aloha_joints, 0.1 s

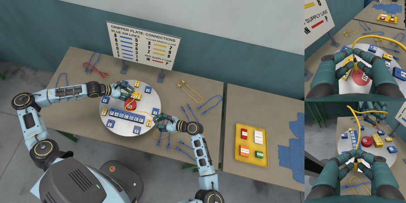R joints 75 49 -77 92 132 -63 19, 485 -55 1034, -13 83 -53, 98 17 3, 0, tips 19 -2 130, 19 9 132, -19 12 131, -19 -10 131. L joints 70 71 -76 116 79 -28 90, 558 167 1030, 63 -58 -51, -70 -72 -4, 0, tips 18 3 130, 19 -12 130, -19 -10 128, -19 12 128. Torso joints 705. Base. Camera 189 -135 1939, 39 16 -91, 52 -85 7
[1.215, 1.248, -1.333, 2.030, 1.377, -0.494, 1.577, 0.00, 0.018, 0.003, 0.130, 0.019, -0.012, 0.130, -0.019, -0.010, 0.128, -0.019, 0.012, 0.128, 1.308, 0.847, -1.341, 1.608, 2.305, -1.107, 0.335, 0.00, 0.019, -0.002, 0.130, 0.019, 0.009, 0.132, -0.019, 0.012, 0.131, -0.019, -0.010, 0.131, 0.705, 0.000, 0.000, 0.000]

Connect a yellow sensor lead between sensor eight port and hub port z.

[1.025, 1.251, -1.258, 2.005, 0.981, -0.200, 1.862, 0.00, 0.018, -0.018, 0.117, 0.019, 0.020, 0.111, -0.019, 0.014, 0.114, -0.019, -0.013, 0.114, 1.131, 0.950, -1.291, 1.791, 2.357, -0.733, 0.355, 0.00, 0.019, 0.019, 0.117, 0.019, -0.026, 0.108, -0.019, -0.021, 0.110, -0.019, 0.023, 0.110, 0.705, 0.000, 0.000, 0.000]
